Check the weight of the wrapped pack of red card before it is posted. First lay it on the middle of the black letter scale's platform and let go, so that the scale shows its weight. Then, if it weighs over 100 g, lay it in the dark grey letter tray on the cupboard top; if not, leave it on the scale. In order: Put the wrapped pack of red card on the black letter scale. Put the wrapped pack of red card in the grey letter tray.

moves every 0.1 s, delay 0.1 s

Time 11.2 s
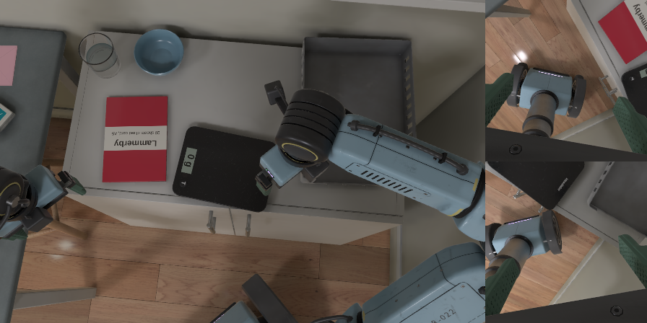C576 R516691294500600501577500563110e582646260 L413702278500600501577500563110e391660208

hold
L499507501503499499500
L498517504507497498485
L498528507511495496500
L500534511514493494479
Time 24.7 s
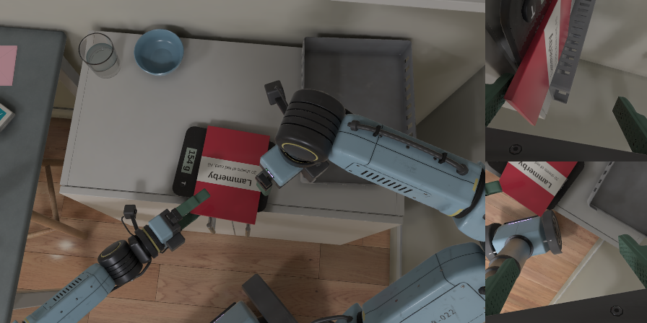C576 R516691294500600501577500563110e582646260 L475755292577516561512401510110e389719204

R492512501498498503500 L496500496
R483525501496496507500 L490500492
R476535502493495510500 L484499488
R472540503492494512500 L481498485
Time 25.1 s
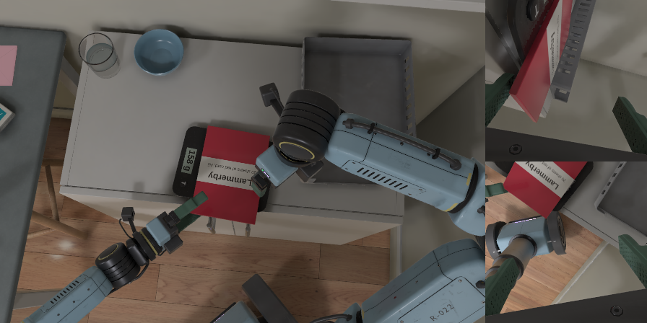C576 R513696295495600498575505566110e582649263 L473755290577516561512401510110e387719203

R469542503491494513500 L478494482
R468541503490494514500 L477489480
R469536503489496514500 L477480478
R471533503488497515500 L477473476
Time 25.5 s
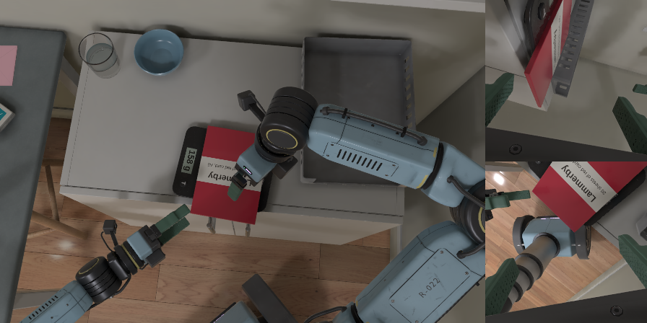C576 R500714296478596483566528570110e579659273 L464752282577516561512401510110e377716195

R474527503487499515500 L477467474
R476522503487501514500 L477464473
R479516502487503514500 L477462474
R483511501487505513500 L479464475
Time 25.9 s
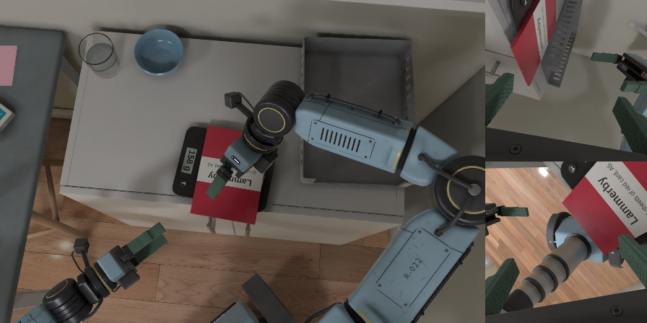C576 R488726297459584464556554563110e574666280 L454739271577516562512401510110e365706184

R488507501488508512500 L482469479
R491504500489510511500 L486477484
R495501498489512511500 L492487491
R499499498490513510500
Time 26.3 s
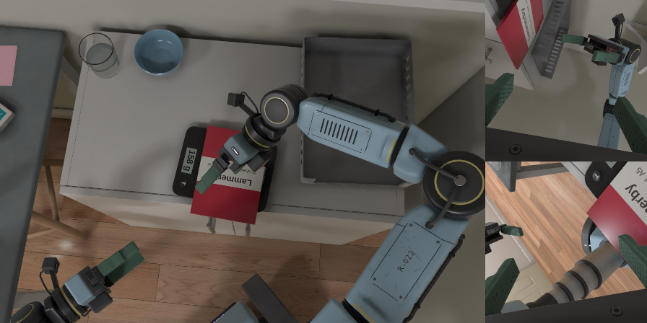C576 R482729297441567455550574546110e575673282 L446725262577516561512401510110e358693174

R502499497491515509500
R504500495492516508500
R506501493494516508500e524570465
R509502493495516508500e519561460 L500500500
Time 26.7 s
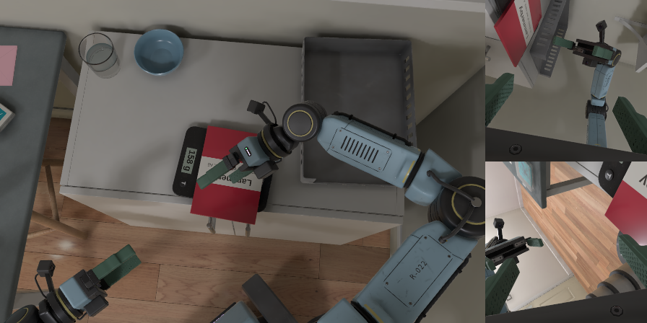C576 R482729296423552462546586524110e585693274 L445724261578516561512401510110e358692173

R511505493495517508500
R512506492496518507500
R514507491498518506500
R515509491499518506500
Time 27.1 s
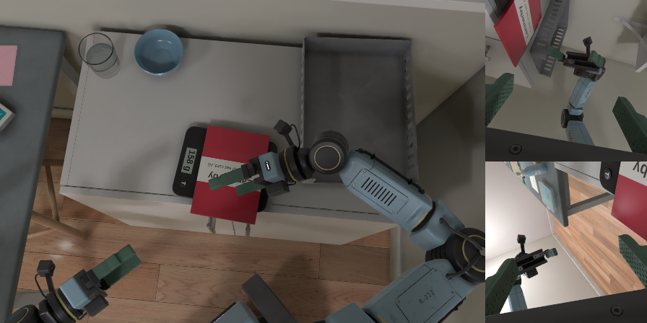C576 R487731293410540480539592507110e593715255 L445724261578516561512401510110e358692173

R516512490500518507500
R516513489500518507500
R517515488501518506500e496524434
R517517488501518506500e488525432
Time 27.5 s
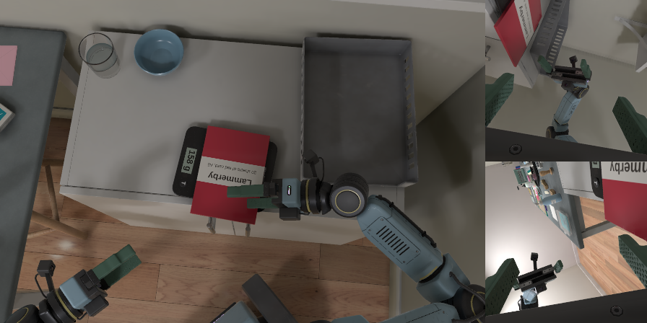C576 R492735289405531502531595498110e596726230 L445724261578516561512401510110e358692173

R518520487502518506500
R518521487503517506500
R516522488503515505500
R513522490502512504500
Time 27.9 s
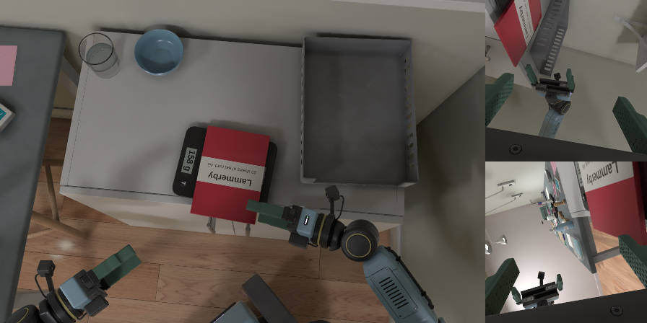C576 R501744283407521532519598493110e589735200 L445724261578516561512401510110e358692173

R509519493501508502500
R505514496500504501500
R502507499
hold
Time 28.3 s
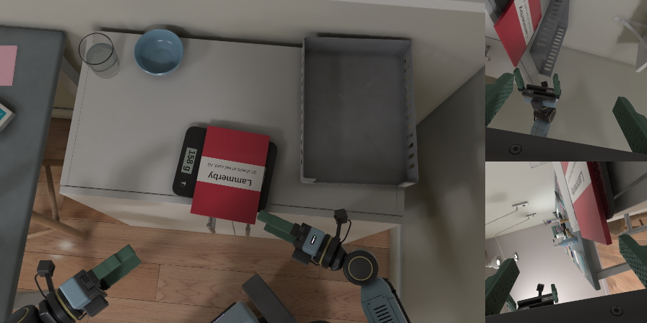C576 R505751280412516544514599493110e580737185 L445724261578516561512401510110e358692173

R500500500500500500500
hold
R499500500
R495501502
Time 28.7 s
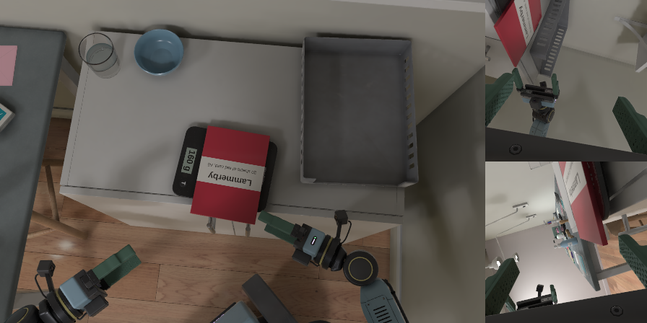C576 R505752280412516544514599493110e579738185 L445724261578516561512401510110e358692173

R489501503
R485501505
R483501506
R482502508
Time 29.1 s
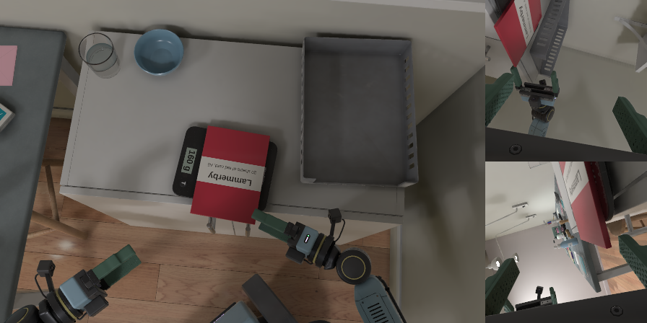C576 R501752281412516544514599493110e579739188 L445724261578516561512401510110e358692173

R483502508
R487501506
R491500504500500500495
R495500503499500501500
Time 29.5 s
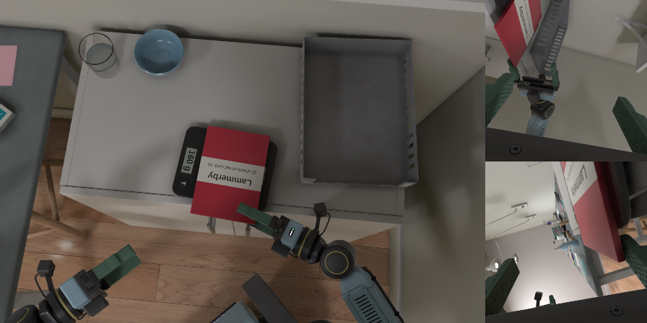C576 R494753284412516544514599493110e580742194 L445724261578516561512401510110e358692173

R498500502498500501480
R500499501497500501500
R501498500497500501474
R502498500497500501500
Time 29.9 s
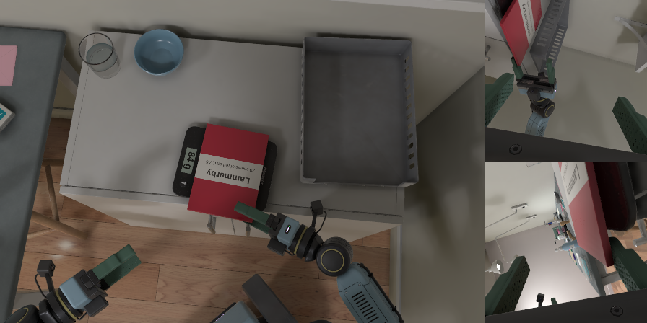C576 R493753285412516544513599490085e580743196 L445724261578516561512401510110e358692173

R502499500496501502474
R501499500496501502500
R501499500497500502474
R501499501497500501500
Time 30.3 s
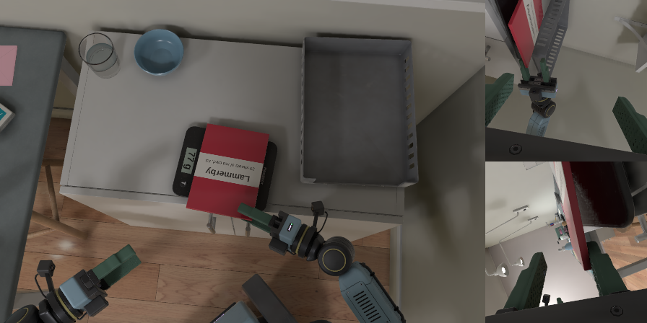C576 R493752285412516544510598484045e581742196 L445724261578516561512401510110e358692173

R501499501497500501469
R501499500497500501500
R501499500
hold
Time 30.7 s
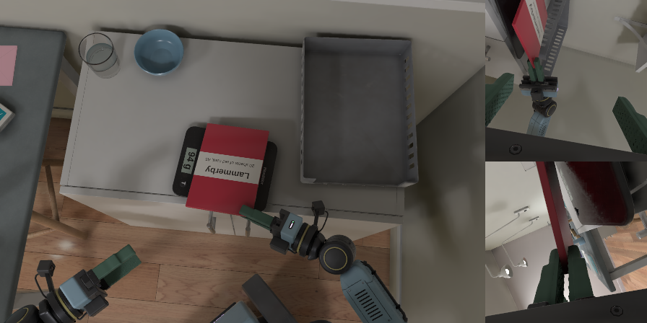C576 R494752286411516543509598480007e582742197 L445724261578516561512401510110e358692173

R500500500499500500500
hold
hold
R502496499
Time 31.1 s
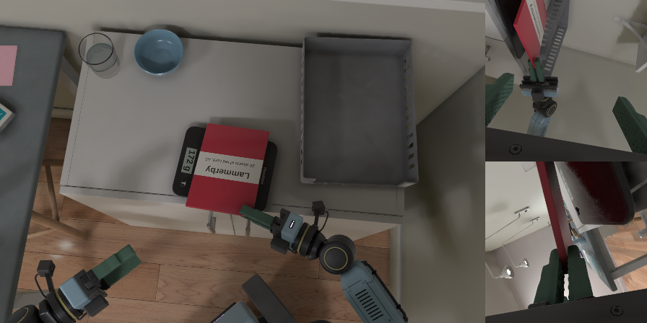C576 R494752286411516543508598480006e582742197 L445724261578516561512401510110e358692173

R506490500500500499500
R514486506502501498500
R522486513503501498500
R532487521504501497500
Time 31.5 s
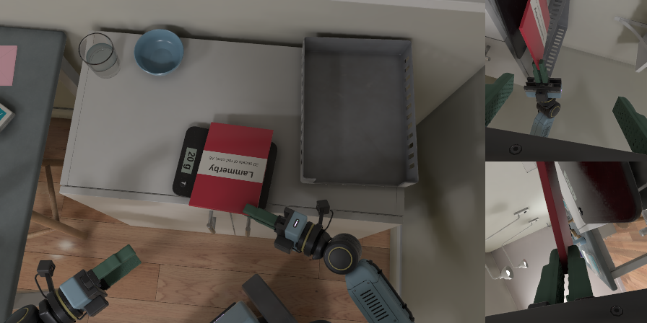C576 R497748286412518543510597480006e584739198 L445724261578516561512401510110e358692173

R540487528504501495500
R543488529504501495500
R545487528504502495500
R546487527503502495500e505497512
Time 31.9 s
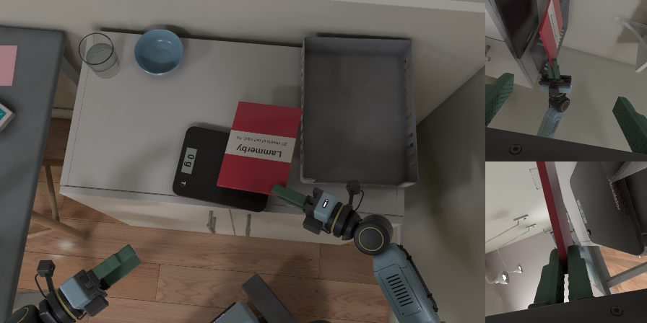C576 R511744295413522545516597483006e588736202 L445724261578516561512401510110e358692173

R546487525502502495500e502500513
R546488524501502495500e504497515
R547489523500502495500e509491516
R546491523498502495500e508493519
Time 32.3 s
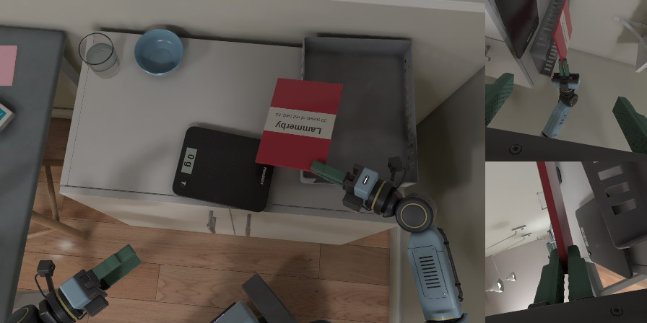C576 R533738308417528548524596485006e591734208 L445724261578516561512401510110e358692173

R545494522497503495500e504497520
R538497518497503496500
R530499514497502497500
R517500508498501498500
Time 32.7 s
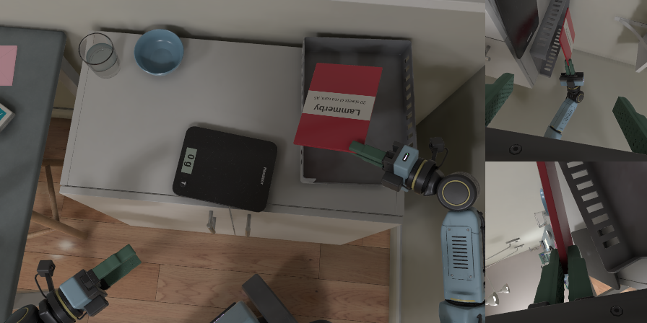C576 R552735317420536549530593480006e594731216 L445724261578516561512401510110e358692173

R505500503
hold
hold
hold
R507508507497501499500
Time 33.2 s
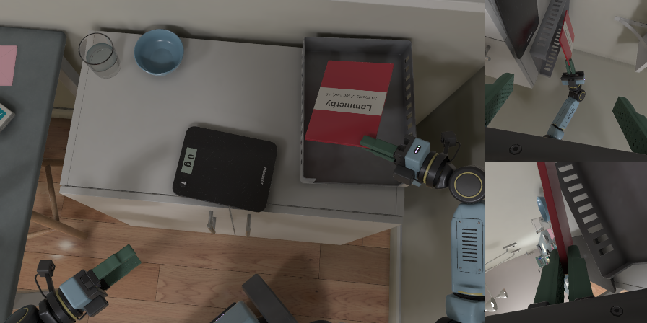C576 R557735319422539548532592478006e595729219 L445724261578516561512401510110e358692173

R514515513494501498500
R514519514493501497500
R510519510494501497500
R505515505497501497500
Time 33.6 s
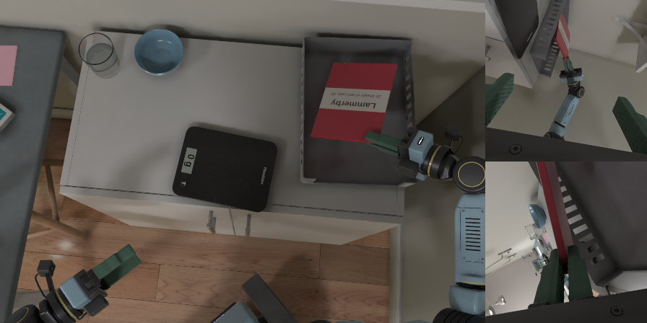C576 R561741323423544546534589470006e596727224 L445724261578516561512401510110e358692173

R500510502498500496519
R499507500497499494500
R499507500496499492537e503494505
R498508500496499491500e500500506
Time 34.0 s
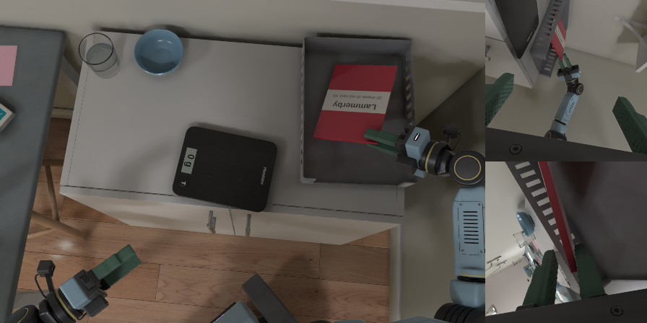C576 R562746325426551544539585466026e597725226 L445724261578516561512401510110e358692173

R497510500496499489530e498502507
R497512501496499488500e500498507
R496513501496499489525e501496508
R496514501495499489500e501496509
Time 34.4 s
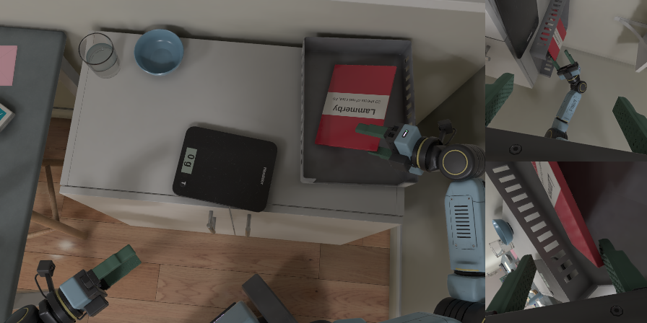C576 R561750325435565539553576462070e597725229 L445724261578516561512401510110e358692173

R496515501495499489526e499498510
R496513501496499490500
R496510501497499492500
R498505500
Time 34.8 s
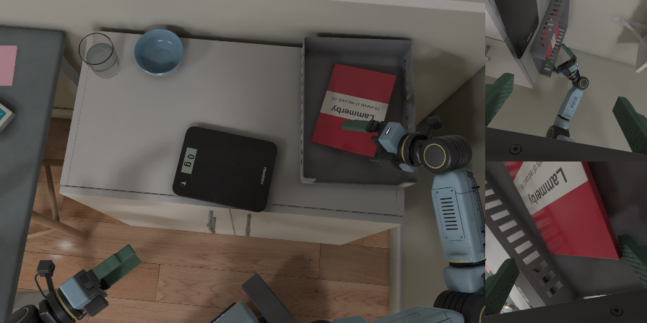C576 R559756325445577534564564458110e597723232 L445724261578516561512401510110e358692173

hold
hold
hold
hold
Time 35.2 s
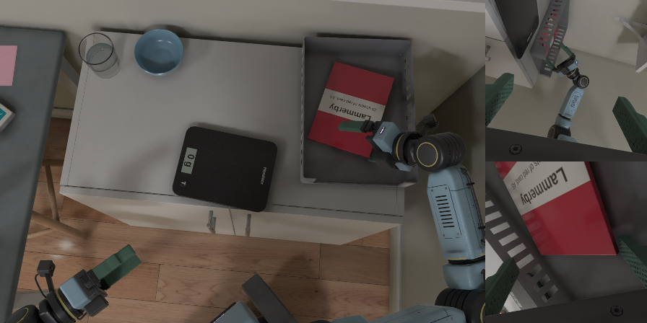C576 R559758325448579532567561458110e597722233 L445724261578516561512401510110e358692173

hold
hold
hold
R502501499500500499500
R503501498499500498500
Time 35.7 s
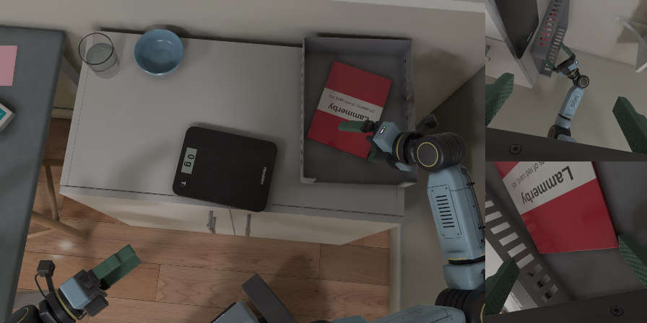C576 R559758325448579532567561458110e597722233 L445724261578516561512401510110e358692173

R504500498498500497500
R505499497498500497500e499502502
R505496497498500497500e497506501
R504490498e498503502
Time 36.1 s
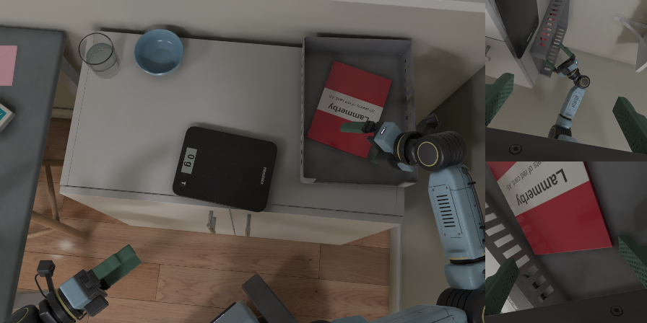C576 R560758324451582531569558457110e597722233 L445724261578516561512401510110e358692173

R504479501499500499500e501496506
R505469505
R506460510
R507455513
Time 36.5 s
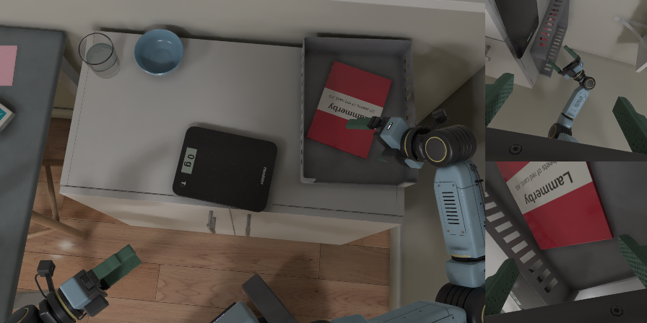C576 R562751324453583530570556456110e597721236 L445724261578516561512401510110e358692173

R506458513
R505466511
R503482506
R501494502
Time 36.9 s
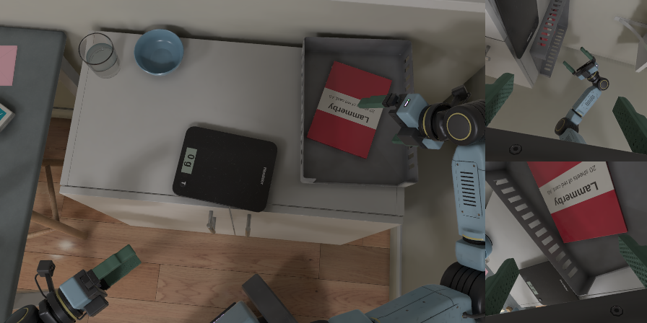C576 R565733329453583529570556456110e598715244 L445724261578516561512401510110e358692173

hold
hold
hold
hold
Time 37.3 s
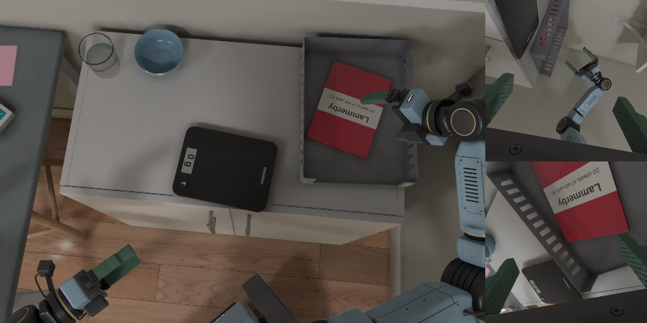C576 R566730330453583529570556456110e598714245 L445724261578516561512401510110e358692173

hold
hold
hold
hold
